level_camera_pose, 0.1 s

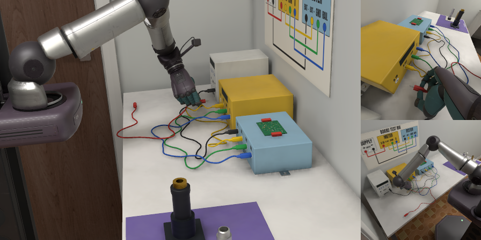R 25 574 1532, 40 89 21, 10 19 -98, 2, tips 18 34 106, 19 57 108, 7 45 63, -10 43 56, -22 42 51. Base. Camera 608, -3 38 93, 100 7 0
R506644633540589521510519402002t500500500i500500500m500500500r500500500l500500500 B500500500

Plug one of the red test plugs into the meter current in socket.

R512644633540589520507519402000t501504498i501495497r499500500l500500501
